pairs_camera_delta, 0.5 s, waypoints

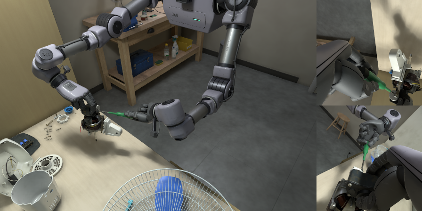R -284 15 842, 21 80 56, 89 7 -45, 37, tips 16 16 124, 22 67 126, 5 69 126, -12 43 55, -28 40 51. L -117 36 822, -95 -12 30, -26 -24 -93, 3, tips 17 -34 124, 21 -59 126, 5 -46 121, -12 -43 56, -28 -41 50. Base. Camera 797, -4 -76 -65

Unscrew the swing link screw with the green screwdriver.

R: position x=-1 y=-2 z=-2 grip=-15 thumb thumb_x=+2 thumb_y=+33 thumb_z=-9 index index_x=+0 index_y=-14 index_z=-4 middle middle_x=-1 middle_y=-16 middle_z=-6 ring ring_x=+0 ring_y=-1 ring_z=+1 little little_x=+0 little_y=+0 little_z=+0 | L: position x=-1 y=+1 z=+1 rotation rx=-54.7 ry=-7.1 rz=+13.7 grip=-3 thumb thumb_x=+4 thumb_y=-27 thumb_z=-11 index index_x=-2 index_y=+26 index_z=-13 middle middle_x=+0 middle_y=+1 middle_z=+0 ring ring_x=+0 ring_y=+0 ring_z=+0 little little_x=+0 little_y=+0 little_z=+0 | base forward=+0 left=+0 turn_left=+0.0
